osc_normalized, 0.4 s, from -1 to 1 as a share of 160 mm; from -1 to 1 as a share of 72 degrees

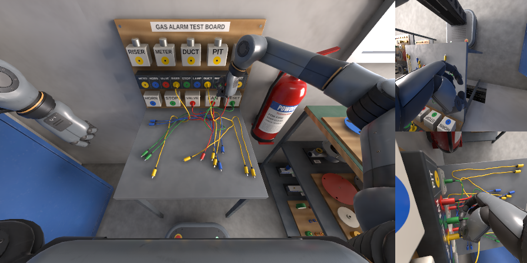R 670 -90 942, 56 63 -53, -43 -33 -84, 0, tips 15 43 105, 24 50 107, 6 45 63, -14 43 57. L 405 372 956, 62 30 -72, 44 63 64, 7, tips 17 -30 107, 25 -63 108, 6 -44 75, -13 -40 67. Base. Head 0 50. Camera 125 0 1282, 65 0 -76, 0 -100 0

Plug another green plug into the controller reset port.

[0.041, 0.002, 0.011, 0.000, 0.000, 0.000, 0.99, 0.000, 0.000, 0.000, 0.000, 0.000, 0.000, 0.000, 0.000, 0.000, 0.000, 0.000, 0.000, 0.000, 0.000, 0.000, 0.000, 0.000, 0.000, 0.86, 0.000, 0.000, 0.000, 0.000, 0.000, 0.000, 0.000, 0.000, 0.000, 0.000, 0.000, 0.000, 0.000, 0.000, 0.000, 0.000, 0.000]
